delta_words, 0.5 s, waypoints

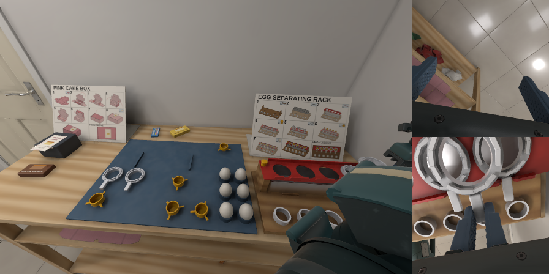R 556 363 293, 0 100 0, 100 0 -8, 13. L -553 304 -84, 0 100 0, -86 0 -51, 110. Base. Head -31 35. Camera 511, 0 58 81, 100 0 0

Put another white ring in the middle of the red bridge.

R up 1 away 1 close 13 B526538500
